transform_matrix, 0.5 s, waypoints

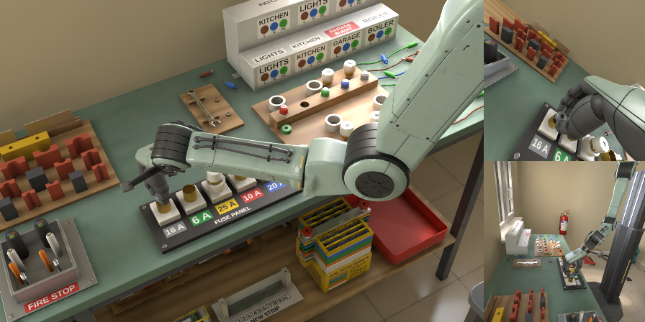R 523 368 82, 0 0 -100, 100 -1 0, 17, tips 20 38 148, 30 75 150, 8 74 150, -13 52 67. Base. Camera -283 536 975, 64 -29 -71, -47 -88 -6
matrix: 0.007 1.000 -0.002 0.523 1.000 -0.007 -0.005 0.368 -0.005 -0.002 -1.000 0.082; gripper: 0.017; thumb: 0.020 0.038 0.148; index: 0.030 0.075 0.150; middle: 0.008 0.074 0.150; ring: -0.013 0.052 0.067
base: 0.000 0.000 0.000

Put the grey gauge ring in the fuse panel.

matrix: 0.008 1.000 -0.001 0.523 1.000 -0.008 -0.005 0.368 -0.005 -0.001 -1.000 0.072; gripper: 0.003; thumb: 0.020 0.048 0.146; index: 0.030 0.070 0.149; middle: 0.008 0.068 0.148
